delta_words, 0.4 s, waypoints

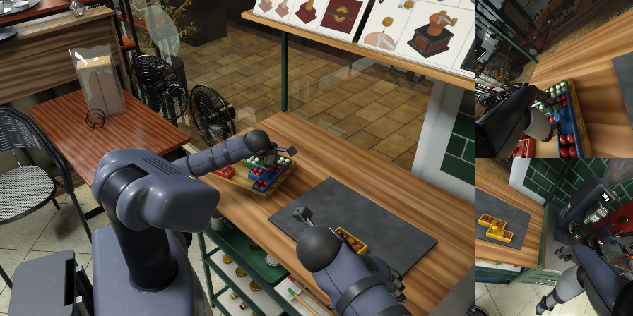R 188 671 437, 0 100 0, 95 0 31, 96, tips 15 -12 123, 21 106 124, 4 106 125, -13 107 122, -28 104 102. L 52 844 1053, -5 99 9, -32 7 -94, 24, tips 16 -27 124, 24 -65 126, 6 -68 125, -10 -42 58, -22 -41 52. Base. Camera 1761, -4 60 80, 100 7 0

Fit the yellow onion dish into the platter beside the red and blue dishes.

R right 0 L right 26 up 20 near 50 tipnear 1 cw 9 tipleft 1 open 6t500503500i500495500m500498500r500502505l500501504 B500500500
